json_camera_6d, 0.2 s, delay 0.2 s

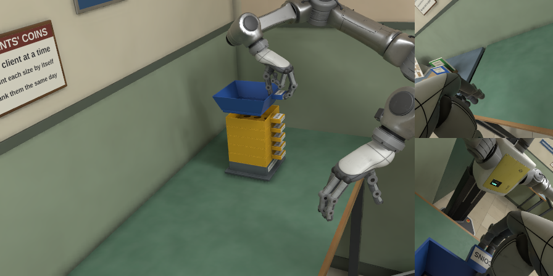R 229 -144 1404, 4 90 44, 88 17 -43, 34, tips 14 25 134, 26 75 135, 7 75 135, -11 46 60. L 308 140 942, 10 89 44, 97 -18 16, 104, tips 9 10 133, 25 -112 135, 6 -113 135, -11 -113 131. Base. Camera 807, -10 -89 -44
{"right": {"position": [0.229, -0.144, 1.404], "rotation": [0.465, -0.407, 0.786, 0.884, 0.174, -0.434], "gripper": 0.034, "thumb": [0.014, 0.025, 0.134], "index": [0.026, 0.075, 0.135], "middle": [0.007, 0.075, 0.135], "ring": [-0.011, 0.046, 0.060]}, "left": {"position": [0.308, 0.140, 0.942], "rotation": [-0.221, -0.409, 0.886, 0.970, -0.184, 0.157], "gripper": 0.104, "thumb": [0.009, 0.010, 0.133], "index": [0.025, -0.112, 0.135], "middle": [0.006, -0.113, 0.135], "ring": [-0.011, -0.113, 0.131]}, "base": [0.000, 0.000, 0.000]}

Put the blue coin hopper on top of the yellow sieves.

{"right": {"position": [0.241, -0.134, 1.419], "rotation": [0.473, -0.381, 0.794, 0.881, 0.228, -0.415], "gripper": 0.019, "thumb": [0.019, 0.068, 0.116], "index": [0.023, 0.055, 0.129], "middle": [0.006, 0.056, 0.127], "ring": [-0.011, 0.046, 0.061]}, "left": {"position": [0.308, 0.140, 0.942], "rotation": [-0.221, -0.408, 0.886, 0.970, -0.183, 0.158], "gripper": 0.104, "thumb": [0.009, 0.010, 0.133], "index": [0.025, -0.112, 0.135], "middle": [0.006, -0.113, 0.135], "ring": [-0.011, -0.113, 0.131]}, "base": [0.000, 0.000, 0.000]}
